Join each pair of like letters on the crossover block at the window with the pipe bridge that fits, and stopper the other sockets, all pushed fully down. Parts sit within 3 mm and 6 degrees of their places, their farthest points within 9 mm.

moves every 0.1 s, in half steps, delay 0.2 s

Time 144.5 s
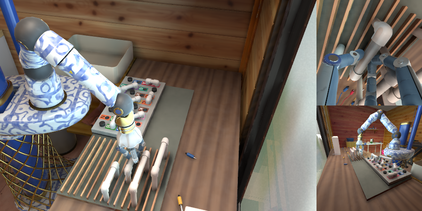C541 R483707417511599497596489473012t500481646i505510642m494510642e415594437

R502432556500492500500i481482482m520482482
R504442582500488502500t500528484
R505456596500488502500i481482483
R508470602502486500500m519482483e495474540
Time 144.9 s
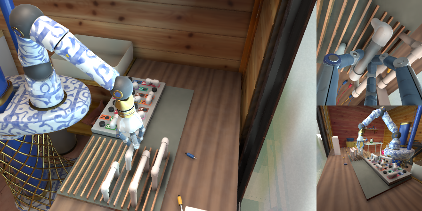C541 R484693426512599497597488477011t500481646i505510642m494510642e411587444

R508480604502486500500i482482483e499480536
R506486602500486500500e503484538
R506490606500486502500m519483483
R506494606502486502500t500527485i482482484
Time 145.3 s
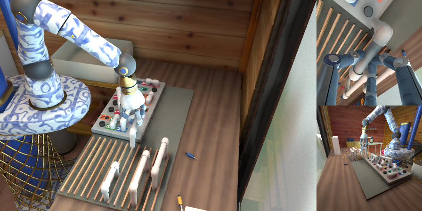C541 R485687448512599498598488487011t500481646i505510642m494510642e410581454

R508498606502484500500
R508500606502484500500
R508500606502486500500m518483484
R506500604502486500500i483483484
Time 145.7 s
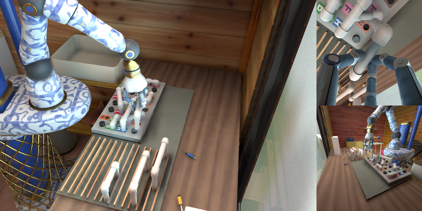C541 R487687471511599499599489498012t500481646i505510642m494510642e413578462

R506502604502486500500t500526485e528506520
R506506604500486500500i483483485e535510517
R508514602500486500500
R507530590502488500500
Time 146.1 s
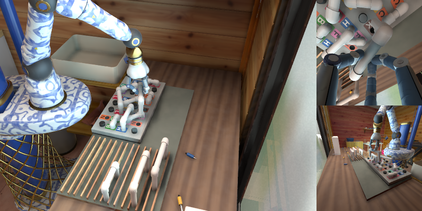C541 R488687494511599501599489509012t500481646i505510642m494510642e418579469

R504544572502490500500
R503542540
R501534512
R500518500
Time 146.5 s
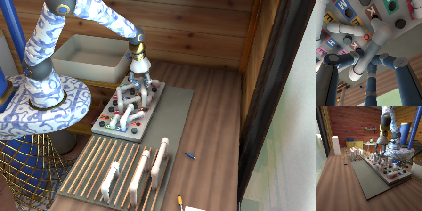C541 R490694512511599502598489517012t500481646i505510642m494510642e428583474

R498506498
hold
hold
R500500498502498494500
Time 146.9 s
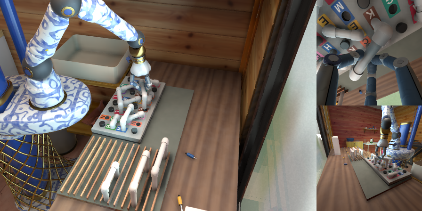C541 R490698513511599502598489517012t500481646i505510642m494510642e432585474

R498502498501496488500
R496504498501498490500
R498508500
R500512500
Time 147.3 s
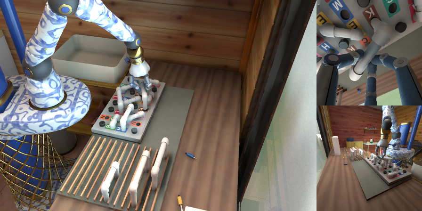C541 R489698513516599503597484518012t500481646i505510642m494510642e430583475

R500514500
R500520500
R500526500
R500532500
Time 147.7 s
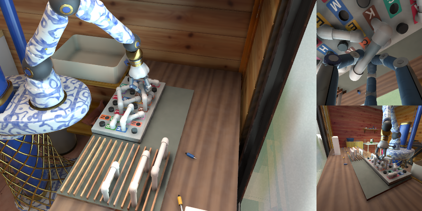C541 R489701513517599503597483518012t500481646i505510642m494510642e430584476

R500534498i483483484
R500524500
Rt500527485i482482484m519483484
Rt500528484i481481482m521481482
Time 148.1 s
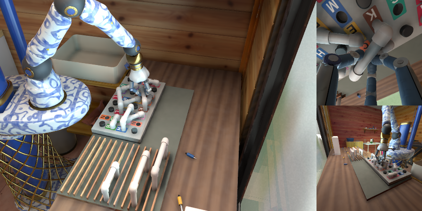C541 R489706513517598503597482518011t500482646i504510641m494510642e434586477

Rt500529483i480480481m522481480
R500514498i479481481m521481481
R500508498t500520489i488486489m513486489
R500502498t500501497i506497500m494497500
R500500498t500488501i521505505m480505505
Rt500486501i524507505m478509505
Rt500486501i524509505m477509505
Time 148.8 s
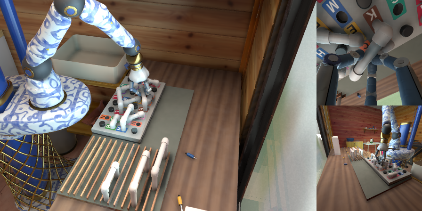C541 R489706513517598503597483518012t500481646i505511641m494510642e433585477

Rt500494501i516504503m487504502
Rt500499500i504500501m496499500
Ri499498500m501498500
R500496500t500496500i500501500m499501500
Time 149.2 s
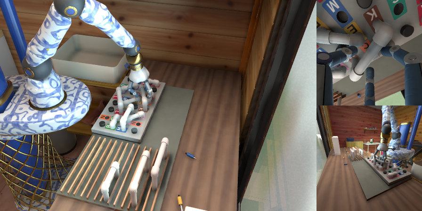C541 R489706512517599503597483518053t500466646i530518647m471518647e433585477

R500478496t500494500i503502500m497502500
R497458488
R491450457500504502500e456478471
R484452423500510504500e445478462
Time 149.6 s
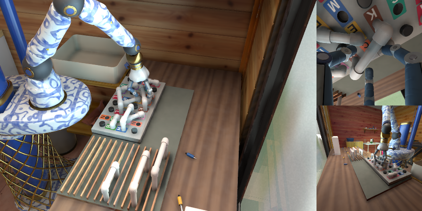C541 R489704512517599503597483518055t500464647i531518647m469518647e432585476

R480464403500512504500e443480464
R480476399498512504500e450486470
R480486397498512506500
R480492393498512506500
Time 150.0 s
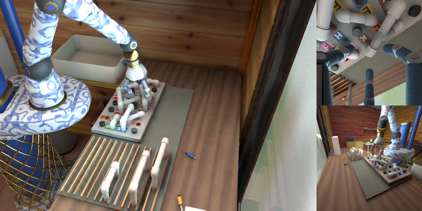C541 R486694498516599502598484512060t500461647i533519647m467519647e421579470

R478498393498512506500
R478500393498512504500
R480500395500512504500
R480500395498512504500e479508464
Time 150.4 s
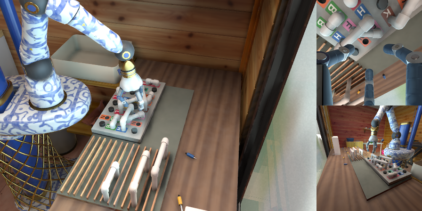C541 R482692475512599501599488504061t500461647i533519647m467519647e412578463

R478500393498512504500
R478500393498512504500
R480500395498512506500
R480500395500514506500
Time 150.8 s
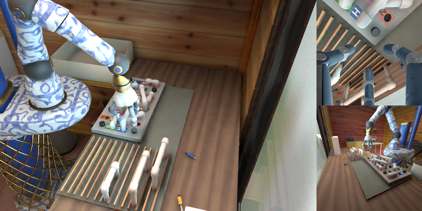C541 R477692451509600500599491495061t500461647i533519647m467519647e407579456

R478500393500514504500
R478500393498512504500e489522457
R480504395498512504500
R480508397498512504500
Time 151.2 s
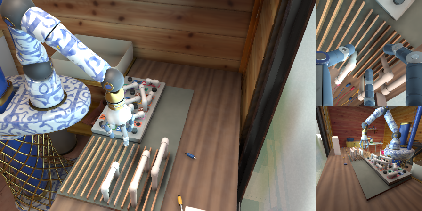C541 R472692428505600500599495485061t500461647i533519647m467519647e404583447

R481518405498510504500
R484526417500510504500
R490530443
R494528470498504500500
